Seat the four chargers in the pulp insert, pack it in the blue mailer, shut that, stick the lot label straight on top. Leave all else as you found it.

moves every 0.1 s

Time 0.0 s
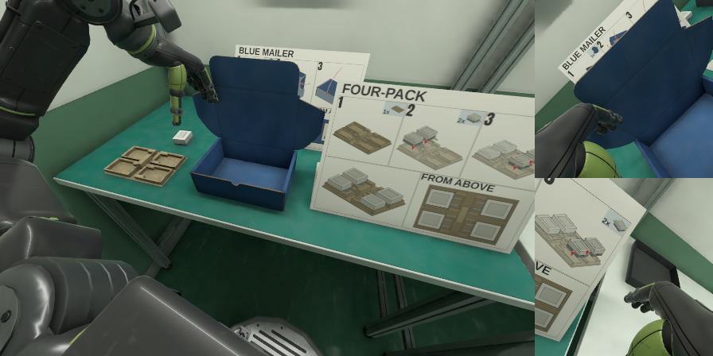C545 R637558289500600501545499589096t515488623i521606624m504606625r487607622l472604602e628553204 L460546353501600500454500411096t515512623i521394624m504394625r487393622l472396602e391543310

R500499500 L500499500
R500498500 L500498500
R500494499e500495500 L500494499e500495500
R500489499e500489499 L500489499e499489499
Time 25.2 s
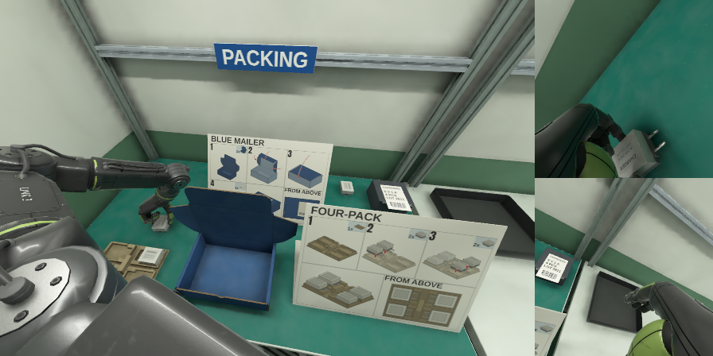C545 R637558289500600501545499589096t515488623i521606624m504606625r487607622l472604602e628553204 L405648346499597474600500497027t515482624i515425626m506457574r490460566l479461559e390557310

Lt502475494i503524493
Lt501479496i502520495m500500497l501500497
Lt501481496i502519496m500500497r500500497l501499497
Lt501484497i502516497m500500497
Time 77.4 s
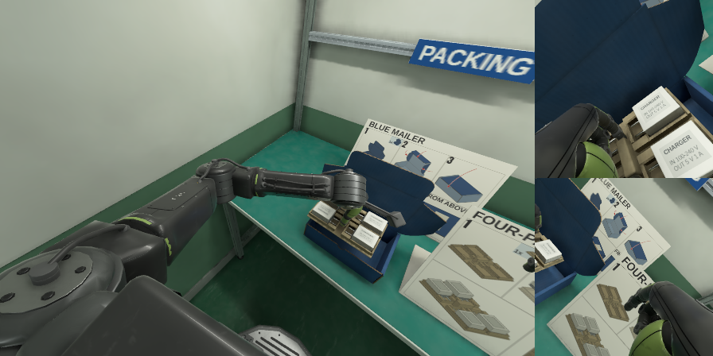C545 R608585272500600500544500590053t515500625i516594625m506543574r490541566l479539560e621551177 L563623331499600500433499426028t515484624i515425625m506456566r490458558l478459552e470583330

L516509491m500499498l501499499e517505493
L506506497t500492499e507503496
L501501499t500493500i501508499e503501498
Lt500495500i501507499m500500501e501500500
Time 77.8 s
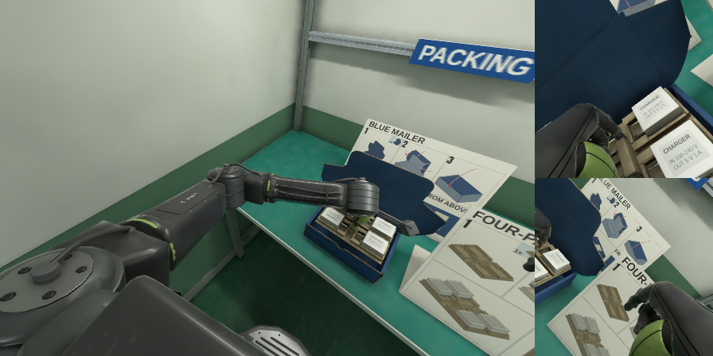C545 R608585272500600500544500590053t515500625i516594625m506543574r490541566l479539560e621551177 L567626329499600500433499426029t515483624i514425626m506455564r490457557l479458552e474584328

Lt500496499i501505499m500501502r500501501l500501501
L499499500t500497499i501503499m500501503r500501502l500501502
L499508501502500500500m500501504r500501503l500501503
L500519502t501493499i501505499r500501503l501501503
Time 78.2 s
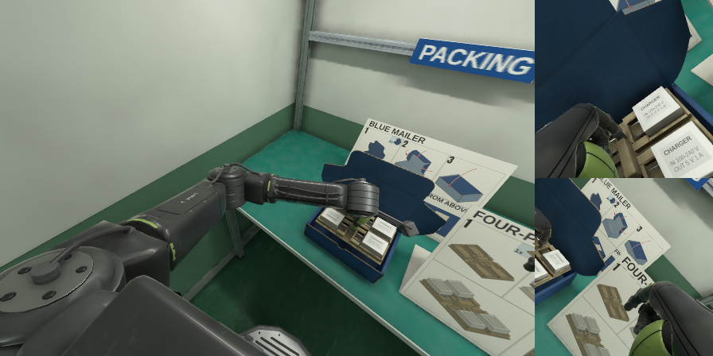C545 R608584272500600500544500590053t515500625i516594625m506543574r490541566l479539560e621551177 L568627329499600501433500426029t514484624i515425625m506456567r490458559l478459554e474584327

L500526501501499500500t501489499i501510499m500500501r500500501l501500501
L498527501t501484498i501515498m500499498r500499498l500499499
L492524504i501516497m500500497l500499498
L486517510500498499500t501487498i501514497m500500497r500499497l500499498
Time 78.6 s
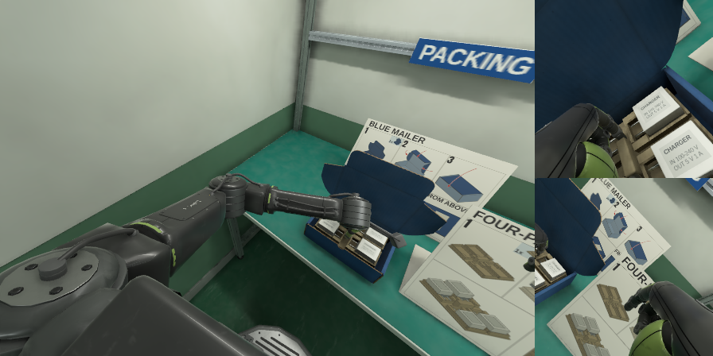C545 R608584272500600500544500590053t515500625i516594625m506543574r490541566l479539560e621551177 L567639331499600502433501425027t515483624i515425625m506456566r490458559l478459554e473590325

L479508515500497499500t500490499i501511498m500500497l500499498e482501504
L475502519500496500500t500492499i501508499m500499498r500499498e479497507
L472499522501496500500t500494499i501506499e477497507
L472498521500496500500t501495499i501505499m500500501r500500501l501501501e477497506
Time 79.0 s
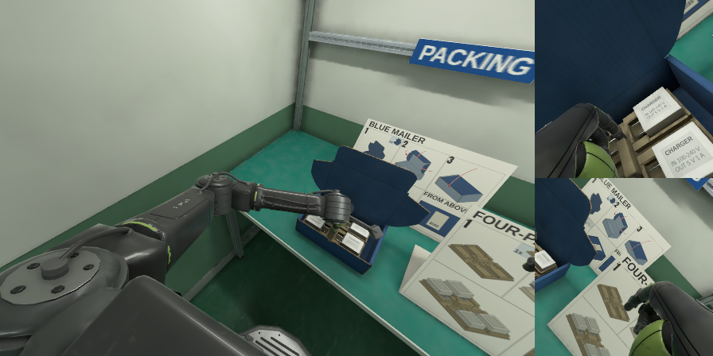C545 R608585272500600500544500590053t515500625i516594625m506543574r490541566l479539560e621551177 L558642339500600502437501422029t514484624i515425625m506455564r490457557l478458552e464590327

L473497521500496500500m500500502r500501502e478496505
L473498521500496500500t501493499i500506499m500501503l501501502e478496505
L473499520500496500500t501489499i501509499m500500501l500500501e478496504
L473498521500496500500t501487498i501511498m500500499r499500499l500500499
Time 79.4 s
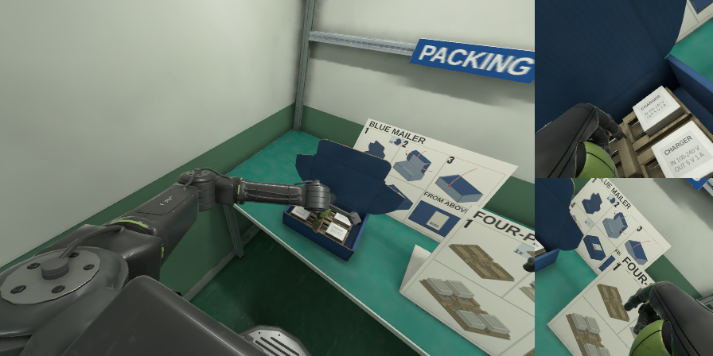C545 R608585271500600500544500590053t515500625i516594625m506543574r490541566l479539560e621551177 L546642348499600502442501418028t515484624i515425625m506456566r490458559l479459553e454589329

L473498521500496500500i501512498m500499498r499499498l500499498
L474497520500496500500t500489499i500511498m500499498
L483488513t500490499r500499498
L493478504500499500500t501491499i501510499m500500499l500500499
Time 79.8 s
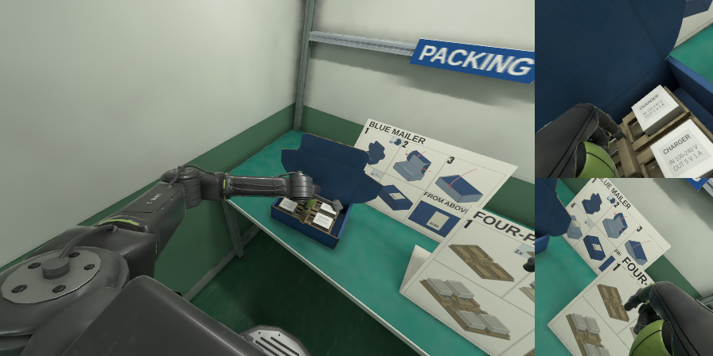C545 R609585271500600500544500590053t515500625i516594625m506543574r490541566l479539560e621551177 L537640356500600502446501416028t515483624i515425625m506455564r490457557l478458552e446587330

L500474499t501492499i501509499m500500499
L502477497i501508499
L501486498t500494499i501507499m500500501r500500501l501500501
Lt500495499i501506499m500501502r500501502
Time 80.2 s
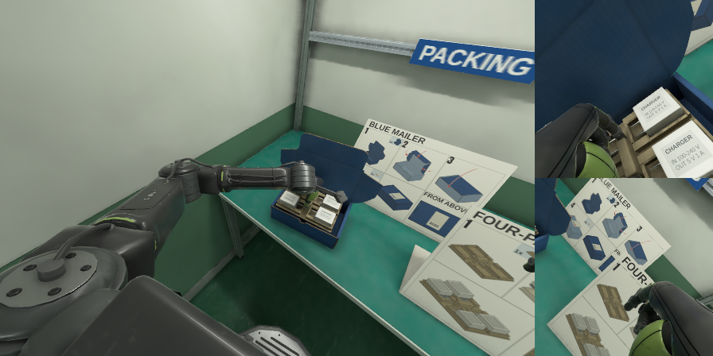C545 R609585271500600500544500590053t515500625i516594625m506543574r490541566l479539560e621551177 L538632355499600502447501415029t515484624i515425626m506455563r490457556l478458551e446584332

L499498500i501505499m500501503r500501503l501501502
Lt500495500l500501502
Lt500491499i500507499
Lt500489499i500510499m500500499r500500499
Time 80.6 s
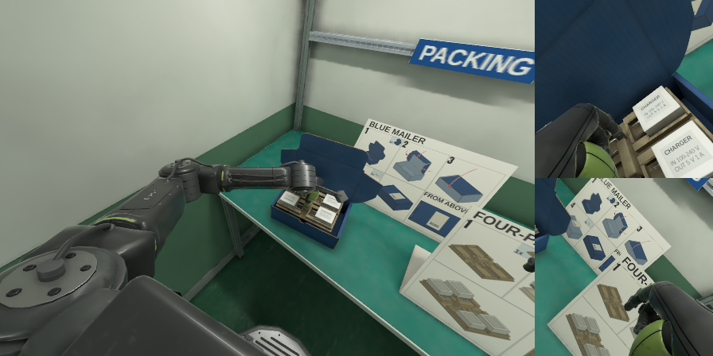C545 R609585271500600500544500590053t515500625i516594625m506543574r490541566l479539560e621551177 L538632355499600502447501415029t515484624i515425625m506456566r490458559l478459553e446584331

Lt501488498r500499498l500499499
L498499500t500490499m500499498l500499498
Lt500493499i501508498
Lt500495500i501506499l501500500
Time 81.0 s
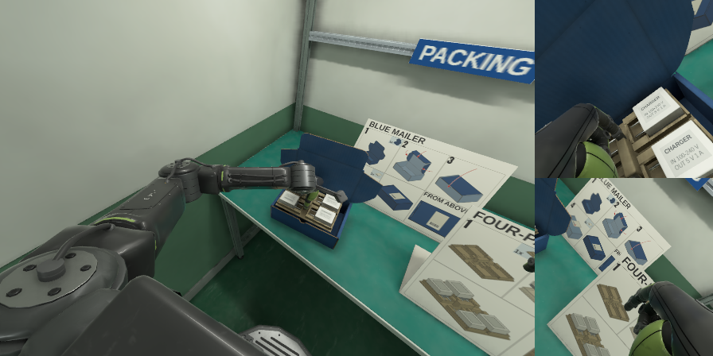C545 R609585271500600500544500590053t515500625i516594625m506543574r490541566l479539560e621551177 L538632356499600502447501415029t515483624i514425626m506455564r490457557l478458552e446584331

Lt500496499i501505499m500501502r500501501l501501501
Lm500501503r500501502l501501502
L501502498t500492499i501506499e504499501
L505511496t501490499i501508499m500500501e508503499
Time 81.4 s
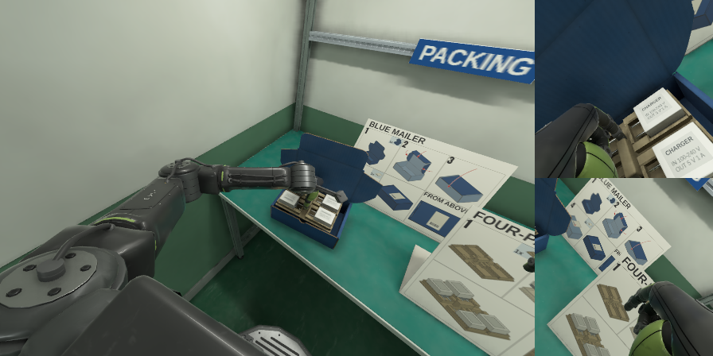C545 R609585271500600500544500590053t515500625i516594625m506543574r490541566l479539560e621551177 L538633355499600502447501415029t514484624i515425625m506456567r490458559l479459553e446584332

L506519496t501489499i501509499m500500498r500499499l500499499e509508497
L503524497499500500500i501510499m500500497r500499498l500499498
L499523499t500491499
L498517499t500492499i501509498m500499498r500500498
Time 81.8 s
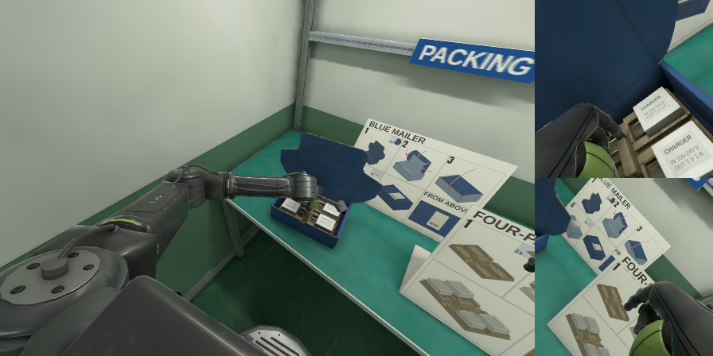C545 R609584271500600500544500590053t515500625i516594625m506543574r490541566l479539560e621551177 L540642355499600501447500415028t515483624i515425626m506456564r490457557l478458552e448588330

L499512499t500494500i500507499m500499500r500500499
L499510499t500495500i500505499m500500501r500500501l500500501
L499507500m500501502r500501502l501501502
Lm500501502
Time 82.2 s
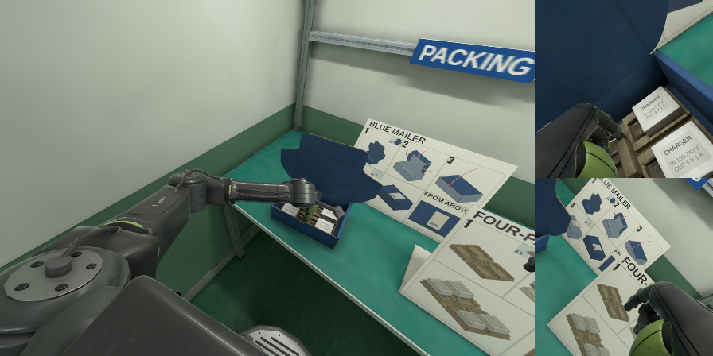C545 R609584271500600500544500590053t515500625i516594625m506543574r490541566l479539560e621551177 L540648355499600501447500415029t514484625i515425625m506456565r490458558l478459553e449590329

L498500500t501495499m500500502r500501502
Lt501494499m500500502l500500501
Lt501493499i501506499
Rm500500501 Lt500492499
Rt500497500i502504500m500501512 Lm500500499r500500499l500500499
